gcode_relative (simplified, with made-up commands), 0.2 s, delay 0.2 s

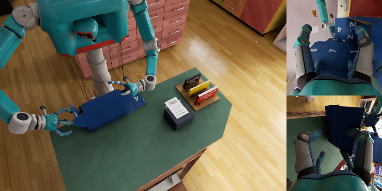R 459 -259 91, -6 75 -66, 66 52 54, 80, tips 0 -47 124, 47 0 123, 0 47 123, -47 0 123. L 420 -11 115, 7 -99 8, -69 -11 -71, 126, tips 0 69 124, 72 0 123, 0 -72 123, -73 0 123. Base. Camera 1003 -132 918, -53 26 -81, 43 90 1

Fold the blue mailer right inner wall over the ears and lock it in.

T1 G91 G1 X-1.2 Y13.7 Z1.2 A-1.3 B0.3 C0.0 S80.6
T2 G91 G1 X0.0 Y0.0 Z0.0 A0.0 B0.0 C0.0 S125.5
